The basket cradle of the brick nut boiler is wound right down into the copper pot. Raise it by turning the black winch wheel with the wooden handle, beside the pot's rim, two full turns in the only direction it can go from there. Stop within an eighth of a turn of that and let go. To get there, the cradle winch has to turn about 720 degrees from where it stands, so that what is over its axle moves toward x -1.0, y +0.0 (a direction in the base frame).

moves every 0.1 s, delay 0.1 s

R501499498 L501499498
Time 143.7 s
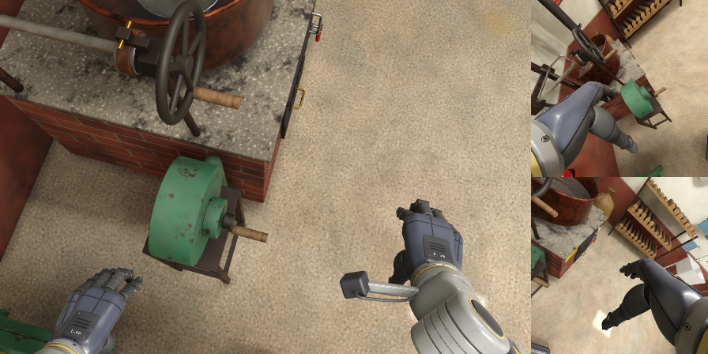C573 R552667273500600500525500597096t515488623i521606624m504606625r487607622l472604602e609643208 L446685249500600500475500403096t515512623i521394624m504394625r487393622l472396602e402697199

hold
Li501500500r500511501l500502501
R501500499 Li502500500m501500500r500542494l502524507
Li502500500m502500500r502563467l506554496
Lr503551448l507561468
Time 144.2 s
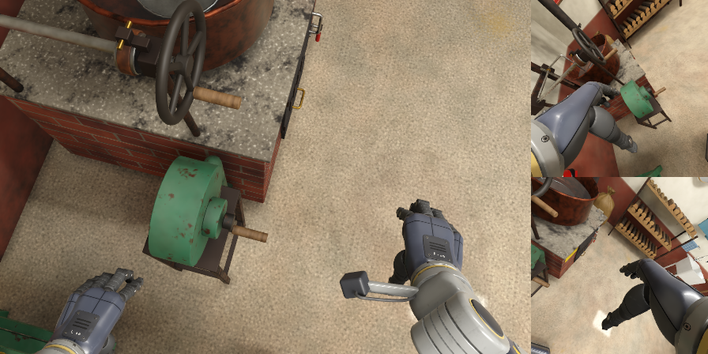C573 R552667273500600500525500597096t515488623i521606624m504606625r487607622l472604602e609643208 L446685249500600500475500403096t515512623i522395624m505394625r487423620l473411608e402697199

Ll505539455
Ll501511465
Ll500499484
Lt500499500i501502501m500501500r500499495l500499494
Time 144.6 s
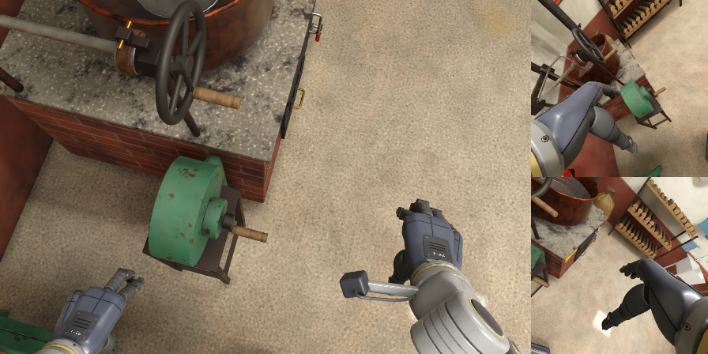C573 R552667273500600500525500597096t515488623i521606624m504606625r487607622l472604602e608643209 L446685249500600500475500403096t515512623i523394624m506394625r490461571l478462564e402697199

L503501505504498502500t500491501i501512501m500509500l501500497
L507505515510495505500t500489501i500514501m500512500e499499496
L511509525515493508500t500485501i500512500m500512500e497499493
L513511531519491510500t500488500i500510499m500512500
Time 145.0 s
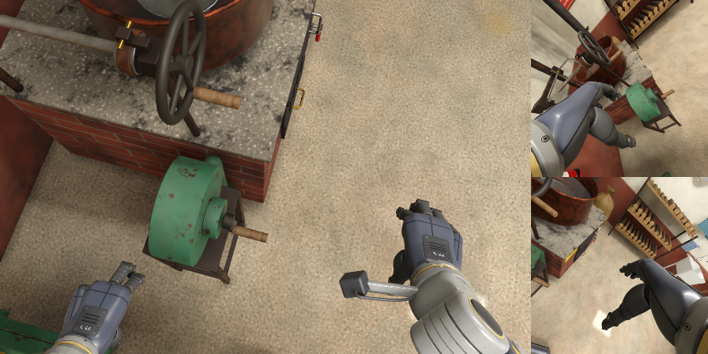C573 R552667273500600500525500597096t515488623i521606624m504606625r487607622l472604602e608643208 L447687254495599509479508402082t515503624i524407626m506404625r490460567l479461560e402697199

L513511534523492509500t500487500i500511500m500512500
L512510534525494507500t500486500i500512500m500512500
L509510533527497506500t500489500i500506500m500512500
L505511531528501506500t500497500i500505500m500505500
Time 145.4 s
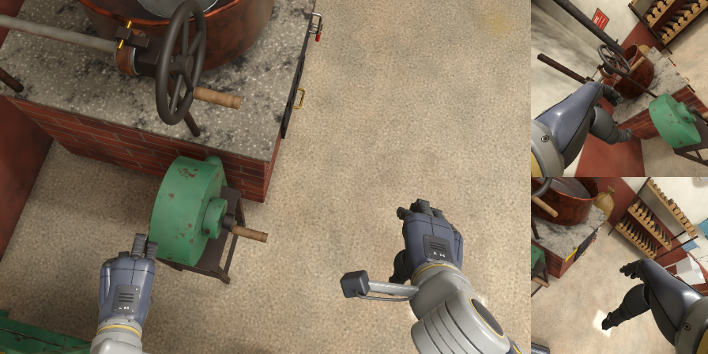C573 R552667273500600500525500597096t515488623i521606624m504606625r487607622l472604602e608643208 L452691270481590540487538408052t515486624i524421625m506418625r490460566l479461560e405703197

L501510528528505505500t500498500i500503500m500504500
L499509527528507504500t500498500l500500499
L499509522528508501500t501487498i499506499m500507498r500500497l500500498
L500509515528508496500t500497500i500502500m500502500r500500499l500500499
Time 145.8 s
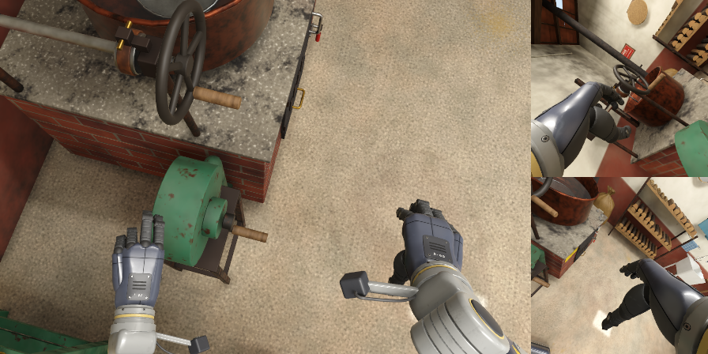C573 R552667273500600500525500597096t515488623i521606624m504606625r487607622l472604602e608643208 L452695284480565573478570432043t515482624i524424625m506424625r490460566l479461560e418722178

L504511506526507490500t500502500i500499500m501499500l500500501
L511513498523508485500r500500501l500500501
L519511493519507480500
L523508492515506478500e544510487
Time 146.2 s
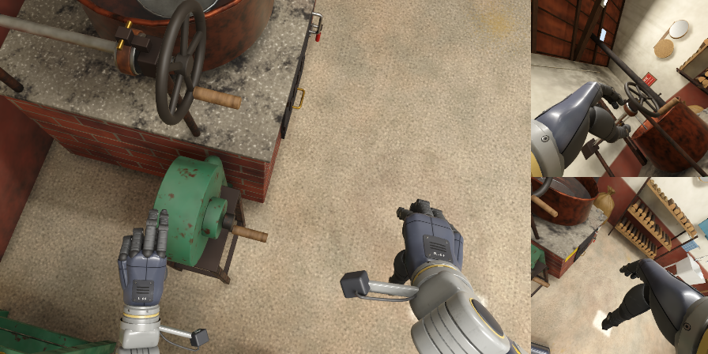C573 R552667273500600500525500597096t515488623i521606624m504606625r487607622l472604602e608643208 L456699287498536593486592464042t515481624i524425625m507424625r490460566l479461560e439732160

L522500495513503476500e533506496
L517495498512500474500e527505503
L512490502509497473500e525506510
L507486505506495472500e519506515
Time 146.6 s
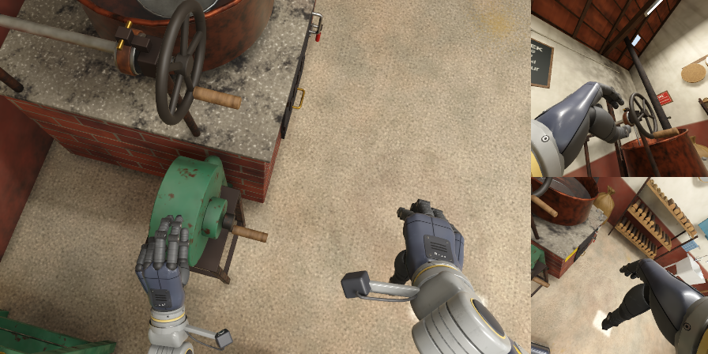C573 R552667273500600500525500597096t515488623i521606624m504606625r487607622l472604602e608643209 L464698286509515598521596483043t515482624i524424625m507424625r490460566l479461560e456735157

L504484507503494472500e513505520
L502484510500494472500
L500483516497494472500
L499481523495495473500
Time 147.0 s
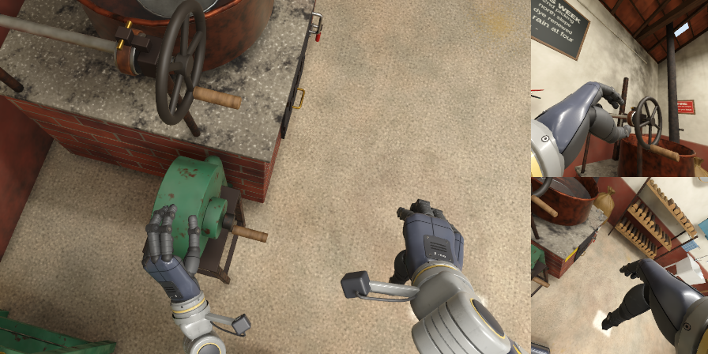C573 R552667273500600500525500597096t515488623i521606624m504606625r487607622l472604602e608643209 L465691291505509599560579490043t515482624i524424625m507424625r490460566l479461560e462738165

L498478531492495475500
L497476537490496478500
L495475541489497481500
L493473543488498484500
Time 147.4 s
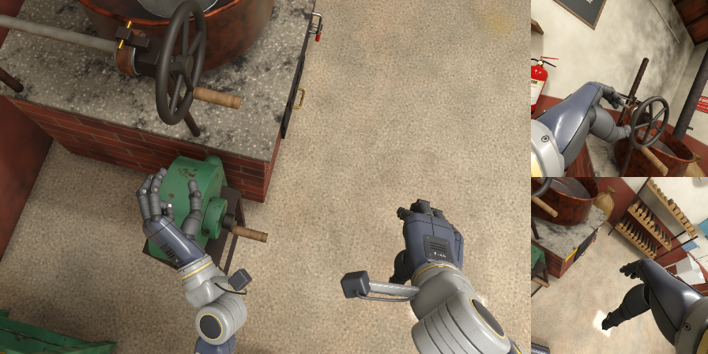C573 R552667273500600500525500597096t515488623i521606624m504606625r487607622l472604602e608643209 L464682306503519598585551488043t515482624i524424625m507424625r490460566l479461560e470737189

L491470543487499486500
L489469543487500488500
L489471541487501490500
L490474537487502492500
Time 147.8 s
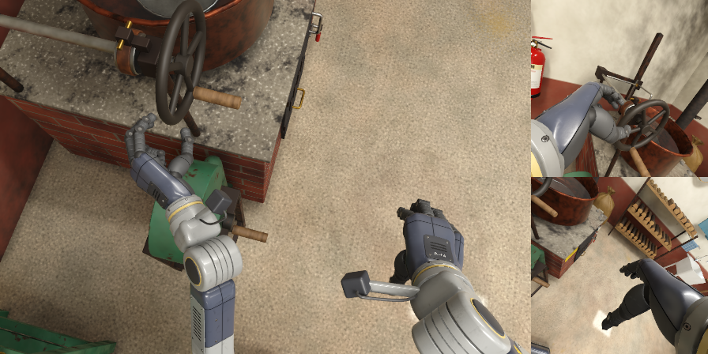C573 R552667273500600500525500597096t515488623i521606624m504606625r487607622l472604602e609643208 L461670325508536593593530480043t515482624i524424625m507424625r490460566l479461560e480723219

L493479530489502493500
L494485522492501495500
L496491514494500497500
R500499498
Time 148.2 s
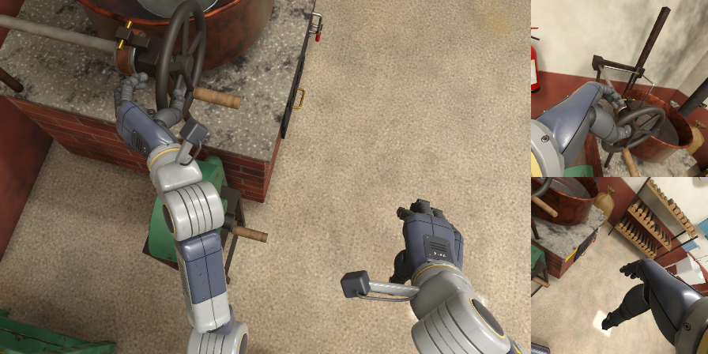C573 R552667273500600500525500597096t515488623i521606624m504606625r487607622l472604602e609643208 L459663337514549586595518474043t515482624i524424625m507424625r490460566l479461560e482705236

hold
L499499498
hold
L499497505498500498500
L499493517493500496500
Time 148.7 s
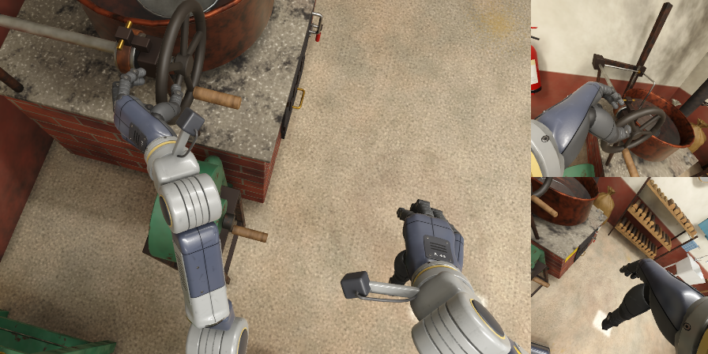C573 R552667273500600500525500597096t515488623i521606624m504606625r487607622l472604602e609642208 L458662338514550585595517474043t515482624i524424625m507424625r490460566l479461560e482703238

L499491527488499494500
L500493532485498494500
L501499528487498495500
L503507521491499497500
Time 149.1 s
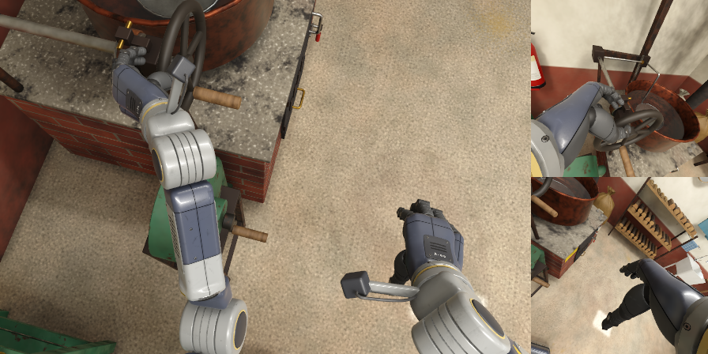C573 R552667273500600500525500597096t515488623i521606624m504606625r487607622l472604602e609642208 L458660349517562576596506474043t515482624i524424625m507424625r490460566l479461560e482685246

L504512516495499498500t500495500i500504500m500505500
L504512513
L503510509t500495500i500504500
L502507505t500496500i500504500m500505500
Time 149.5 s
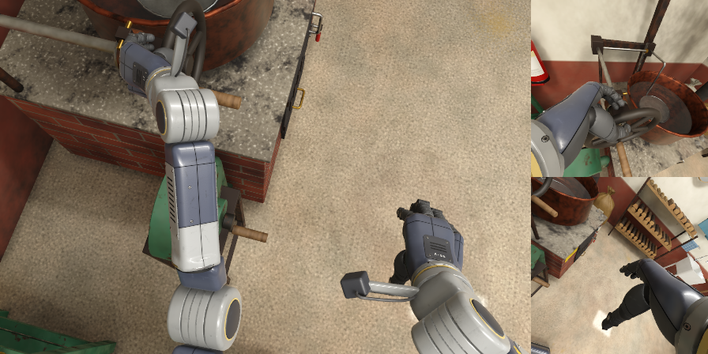C573 R552667273500600500525500597096t515488623i521606624m504606625r487607622l472604602e609642208 L459665357518568571597500475036t515479624i524427625m507428625r490460566l479461560e480675249

L501503502t500496500i500504500
L501500500i500504500m500505500
Lt500496500i500504500m500505500
L500500498i500504500m500505500
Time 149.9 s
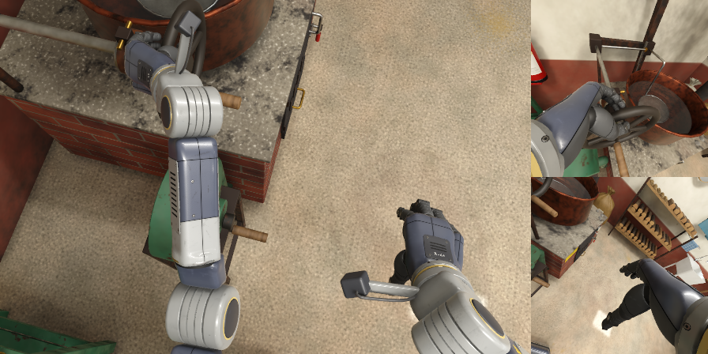C573 R552667273500600500525500597096t515488623i521606624m504606625r487607622l472604602e609642208 L460667359518568571597500475027t515474624i524432625m507433625r490460566l479461560e479675249

L500500499t500496500i500504500m500505500
Lt499496500i500504500m500505500
Lt500496500i500504500m500505500
Lt500501500i500505500m500505500
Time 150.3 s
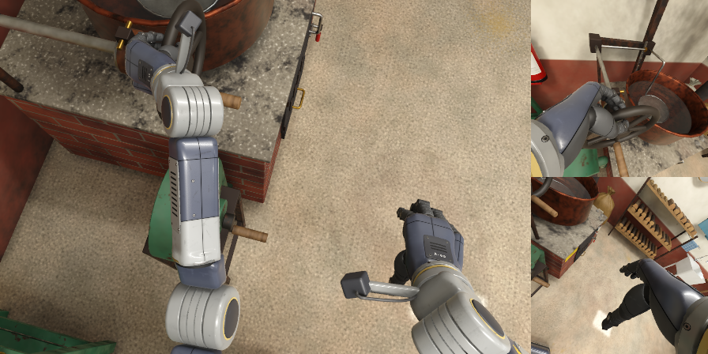C573 R552667273500600500525500597096t515488623i521606624m504606625r487607622l472604602e609642208 L460667360518568571597500475018t515471624i524437625m507439625r490460566l479461560e479674249

Li501500500m500505500
Li500499500m500505500
Lm500505500
Lt501491498i499505499m499503499
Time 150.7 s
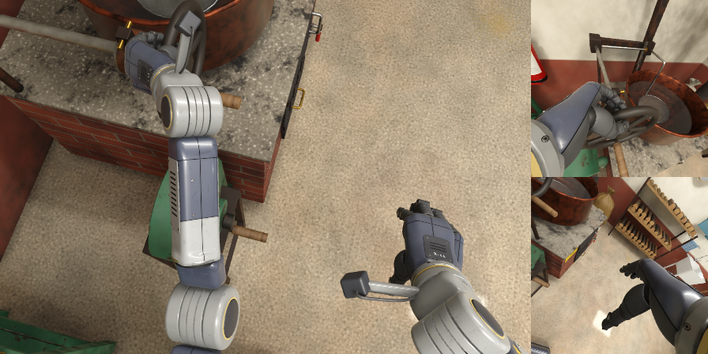C573 R552667273500600500525500597096t515488623i521606624m504606625r487607622l472604602e609642208 L460667360518568571597500475016t515472625i524438626m507445625r490460566l479461560e479674249

Lt502478493i498512496m499508495r500500498l500499498
L501498496t502476492i498513496m499508494r500500497l501500497
Lt503475491i498514495m499509495l501500497
Lt504474489i497517493m499508495r500500497l501499497
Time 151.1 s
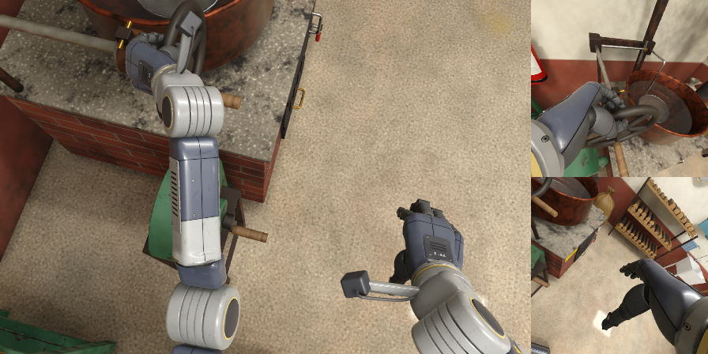C573 R552667273500600500525500597096t515488623i521606624m504606625r487607622l472604602e609642208 L460668360518568571597500475006t514466623i524439625m506451623r490460564l479461558e479675249

Lt505472487i497519492m499508496r500500497l501500498
Lt506469484i496521490m499508495l500500498
Lt507466482i496523489m499509494r500500497l500500498
L497496490504500500500l500500498
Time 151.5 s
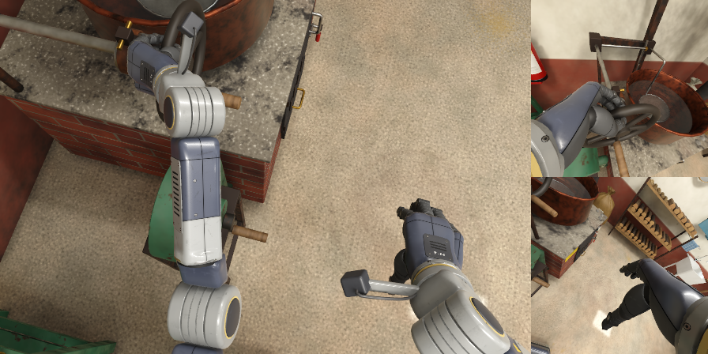C573 R552667273500600500525500597096t515488623i521606624m504606625r487607622l472604602e609642208 L461668360518569570597499475001t514463622i522440625m506454621r491460561l479461555e480675249

L495498482507499499500t506466483i498523490m498512493r500499497l500499498
L494502473510499499500t504466482
L492508465513498499500i492523490r499499498l500499499
L489515463515497498500t502469483i498519491m499511493r499499499l500499499
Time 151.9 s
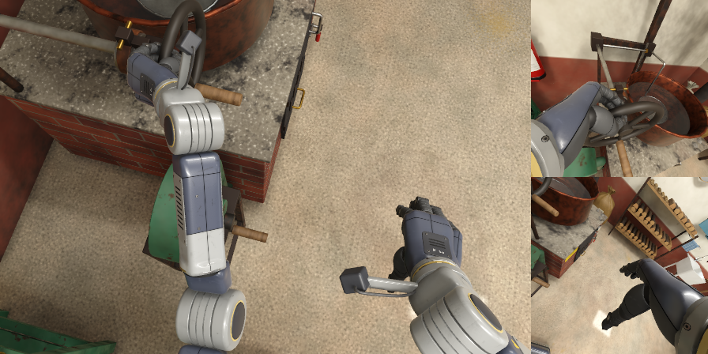C573 R552667274500600499525501597096t515488623i521606624m504606625r487607622l472604602e609642208 L460671356518563575597501476000t518459622i522446624m505456620r490459557l479460552e482686246

L489521464514497498500t503469482i498518492m499512493
L489526466514496498500
L490530470514496498500
L491534475513496498500
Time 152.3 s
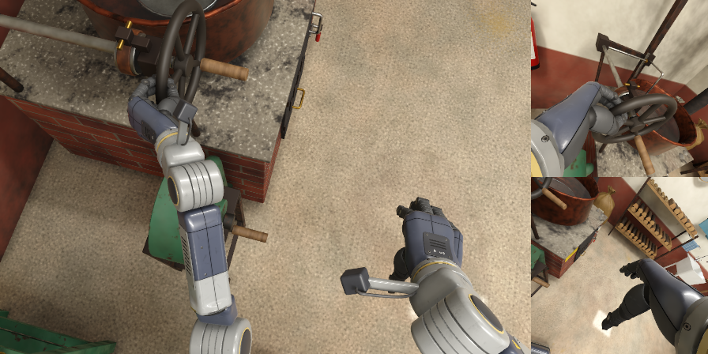C573 R552667274500600499525500597096t515488623i521606624m504606625r487607622l472604602e609642208 L457680346517545588598503480000t521457621i525447624m506454623r490458556l478459551e483708234

L492539479512496498500i494516492m498515489r500499499
R500498495 L494544485510497498500
L495549491509497498500
L496551497508498497500
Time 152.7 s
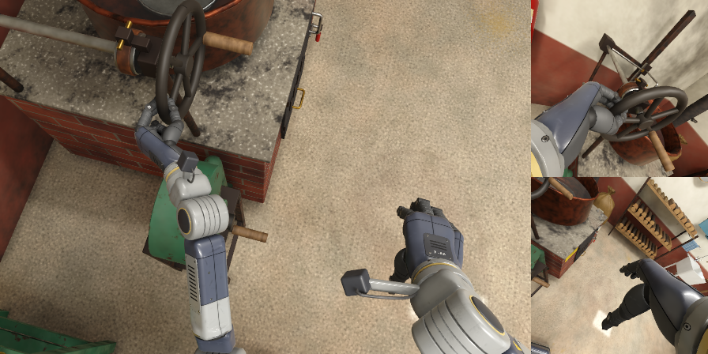C573 R552667273500600500525500597096t515488623i521606624m504606625r487607622l472604602e609642208 L457693343516520597598503483000t518455620i525446624m507452624r490457556l478459551e481723219

L497554504507499497500t503472483i494518492m497517489
L498553511507499497500e488505498
L499551516506500497500t503473484
R498500502 L501547521506502497500t503473484i494518492
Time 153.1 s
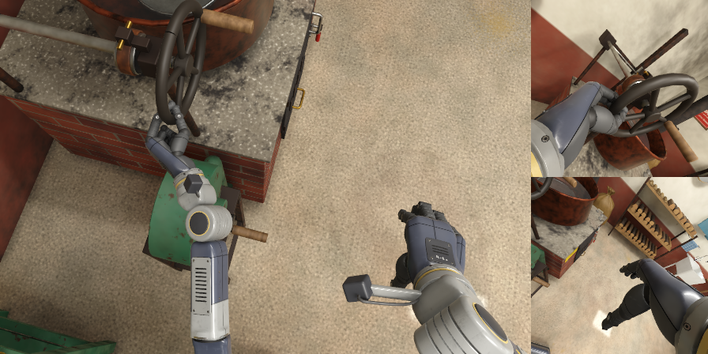C573 R553667272500600500525500597096t515488623i521606624m504606625r487607622l472604602e609643208 L458705348518500598598502482000t517453620i525447624m507453623r490457556l478459551e476724219

L503544526506504496500
L503539527506504497500t503473484
L503533524504504498500t503472483i494518491m497517489
L501528517501503498500m497516490
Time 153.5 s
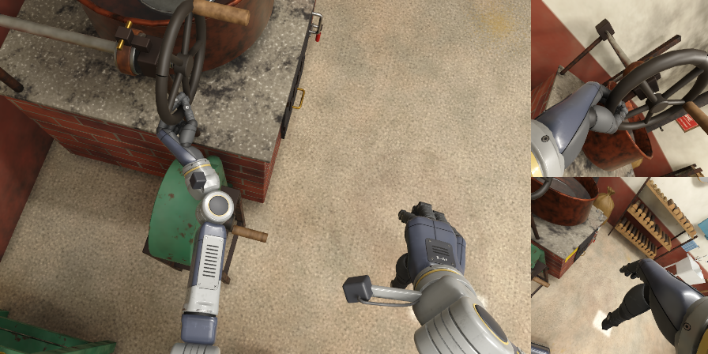C573 R552666272500600500525500597096t515488623i521606624m504606625r487607622l472604602e608643208 L460712357522486596597501478000t517452620i525448624m506454623r490457556l478459551e469718227

hold
L498524502i494519490
Lm498515490
L498523500496500500500
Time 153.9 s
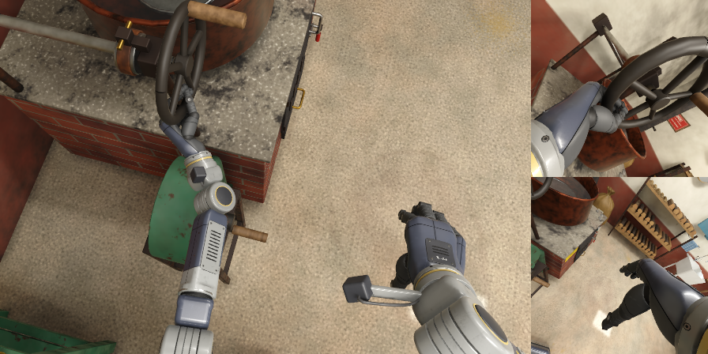C573 R552666272500600500525500597096t515488623i521606624m504606625r487607622l472604602e608643209 L461713361524481595597501475000t517451620i525448625m506456622r490457556l478459551e467712233

hold
hold
L499518499t503478487i495515493m499510493r500500501
L499512497t500499498i498501498m500492500r500501504l500500503
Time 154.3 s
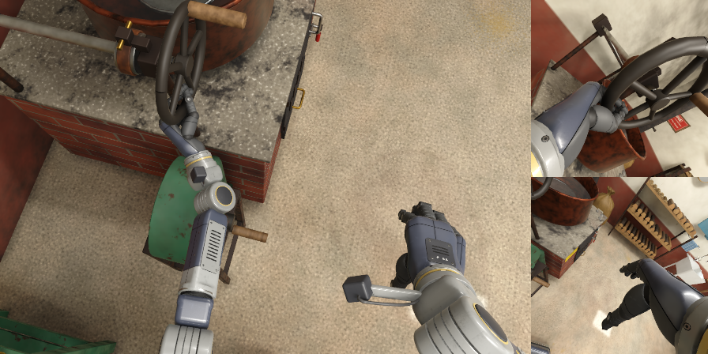C573 R552666272500600500525500597096t515488623i521606624m504606625r487607622l472604602e608643209 L461712361524481595597502476000t517450620i525448625m506456622r490457556l478459551e467712233

L499506496t498525504i500482501m501476503r500502508l501502507
L498502494t498536505i498474501m501466503r500501506l500501505
L497501494t498533505i500479501m500467503r500501505
R499499498 L498499495i499488500m500480500r500500503l500500502
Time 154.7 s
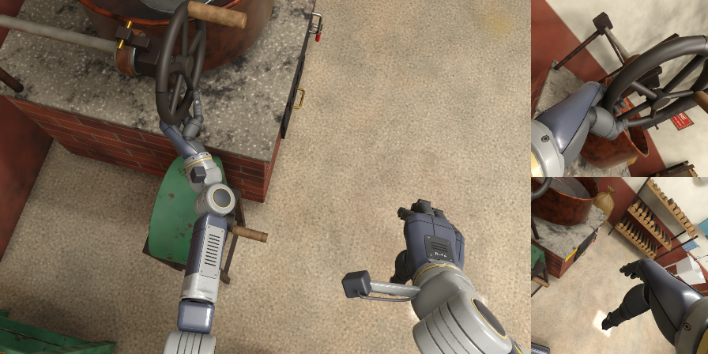C573 R552667273500600500525500597096t515488623i521606624m504606625r487607622l472604602e608643209 L461713360524484596597500475032t515476624i524428626m507430625r490459563l478460557e468716230

L499500493m500495500
L499501491m500501500r500500502
L497501487r500501501
L496502482t500496500i500503500m500503500r500501501l501501501
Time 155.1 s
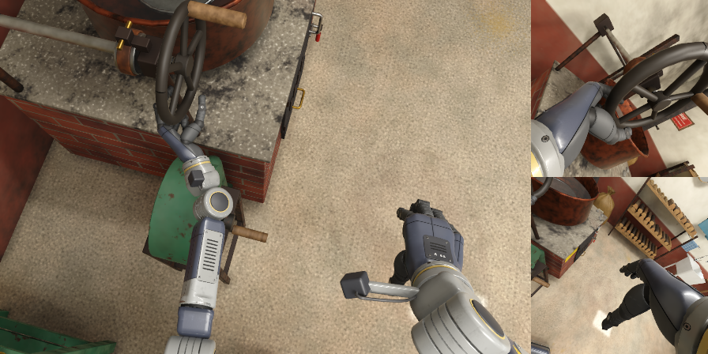C573 R552667273500600500525500597096t515488623i521606624m504606625r487607622l472604602e609643208 L460713358524484596597500475051t515486624i524421625m506420625r490459565l478460559e468718227

L495504476501500501500t500498500i500501500m500500501
L494505469502500504500t500490499i499505499m500504499r500500499l501500500
R500500499 L495508458503499508500t500498500i500502500m500503500r500499500
L500509450503499512500t500493499i500504499m500505499r500500499
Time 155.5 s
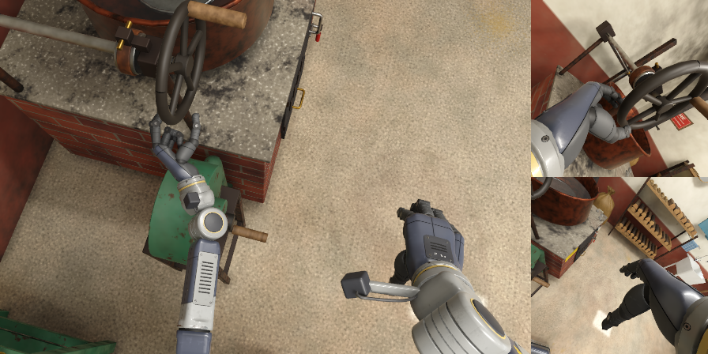C573 R552667273500600500525500597096t515488623i521606624m504606625r487607622l472604602e609643208 L458715347525484596597505476042t515480624i523425625m506422625r490460566l479461559e467726217

L507505450504500517500t501485497i500508499m500508498r500500497l500500498
L514499454504500521500t500502500i500499500m500500501r500500501l500500501
L521491466504501523500m500498501r500500501
L526483478504503524500r500500502
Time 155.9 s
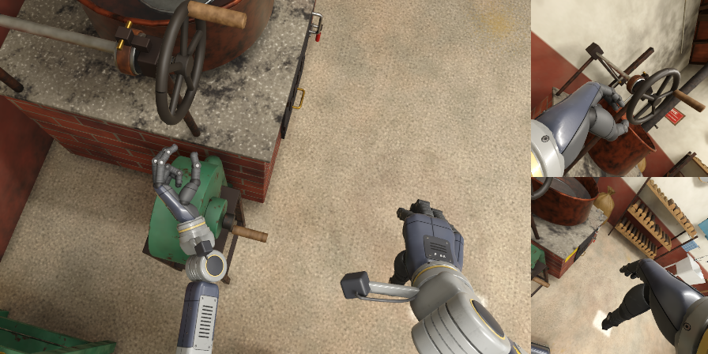C573 R552667273500600500525500597096t515488623i521606624m504606625r487607622l472604602e608643208 L463716325529488595591536477036t515477624i524426625m506426625r490460566l479461559e465736195

L528475492504505525500
L528470503503505525500
L526466513502505523500
L524464518500505522500
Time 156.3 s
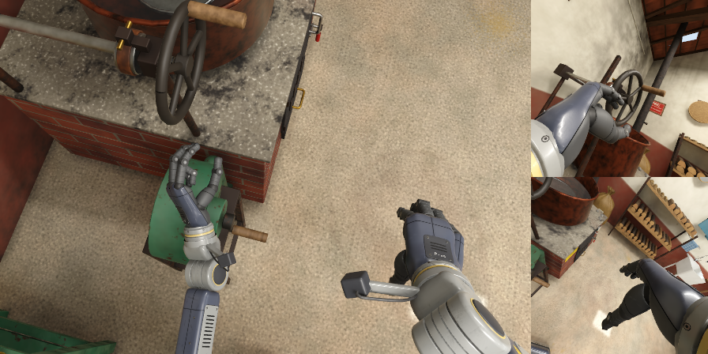C573 R552667273500600500525500597096t515488623i521606624m504606625r487607622l472604602e608643208 L474706325538495592573563474042t515481624i524425625m506425625r490460566l479461560e463736195

L521462523499504522500
L518461526498503522500
L515461528496502521500
L512461529495502520500
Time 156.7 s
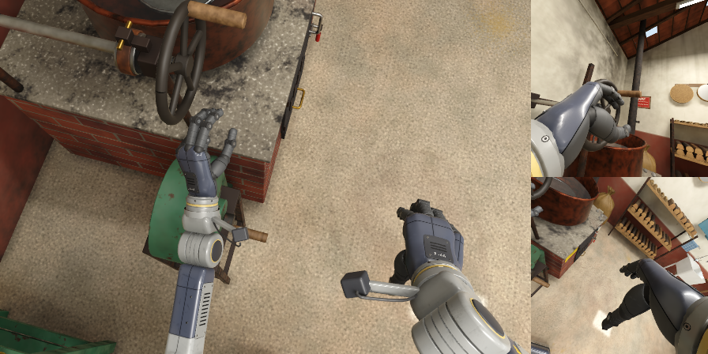C573 R552667273500600500525500597096t515488623i521606624m504606625r487607622l472604602e608643208 L484689337542514590543584467042t515481624i524425625m506425625r490460566l479461560e461730211

L510461531494501520500
L507462534493500520500
L506464536491498519500
L502467538489496518500
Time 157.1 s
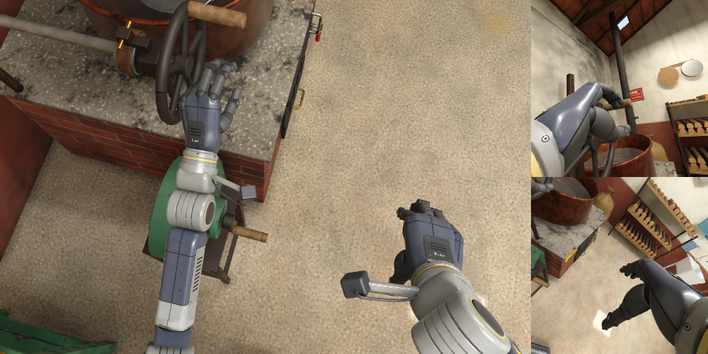C573 R552667273500600500525500597096t515488623i521606624m504606625r487607622l472604602e609643208 L487675350536532588519589459042t515481624i524425625m506425625r490460566l479461560e458720225

L499473540488494516500
L495480541487492514500
L498494535489493510500
L501506528493495506500t500496500i500503500m500504500
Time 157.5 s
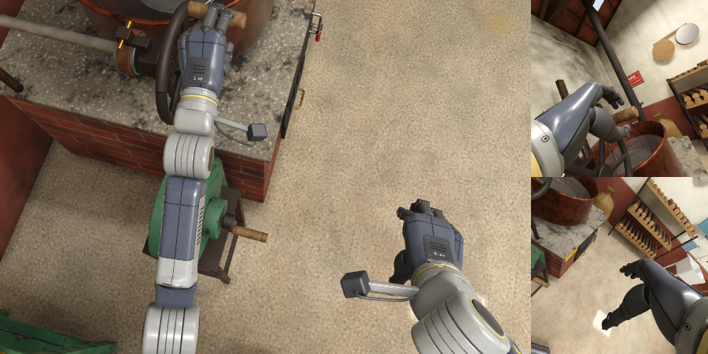C573 R552667273500600500525500597096t515488623i521606624m504606625r487607622l472604602e609643208 L485666370517556581503582443042t515481624i524425625m506425625r490460566l479461560e464695244

L503513522t500495500i500504500m500505500
L503512516i500504500m500505500
L503509510t500497500i500504500m500505500
L502504505t500497500i500504500m500505500
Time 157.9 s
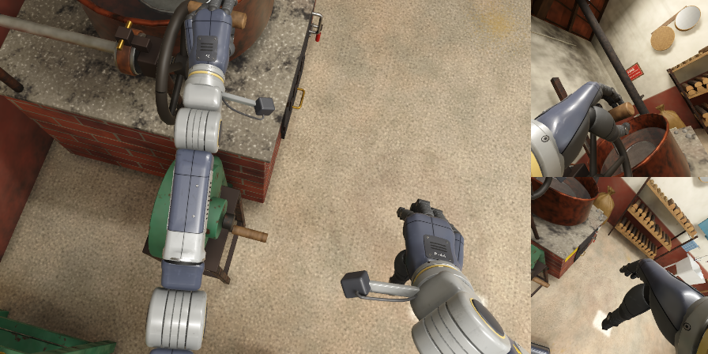C573 R552667273500600500525500597096t515488623i521606624m504606625r487607622l472604602e609643208 L485671378514558580503581441033t515477624i524429625m506430625r490460566l479461560e467687247

Li500504500m500505500
L500501499t500497500i500504500m500505500
Lt500497500i500504500m500505500
Lt500497500i500504500m500505500
